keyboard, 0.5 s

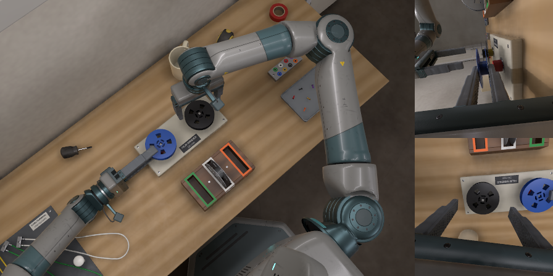R -21 1121 413, 0 100 0, -89 0 -46, 108. L -156 1197 294, 75 5 66, -4 100 -3, 20. Base. Camera 1265, 0 96 27, 100 0 0

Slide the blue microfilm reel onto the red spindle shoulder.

L> f10 s1 k3 j4 x1
